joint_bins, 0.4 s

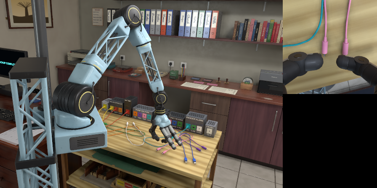R joints -40 44 -23 125 40 17 49, 554 156 862, 4 -8 -100, 43 -90 9, 20, tips 0 -23 158, 30 123 159, 0 20 160, -30 125 157. Torso joints 585. Base. Camera -9 -986 1565, 33 89 -31, 94 -34 4

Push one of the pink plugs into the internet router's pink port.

138 130 139 126 123 123 112 22 128 129 128 128 127 128 128 126 127 128 127 129 128 128 128 128
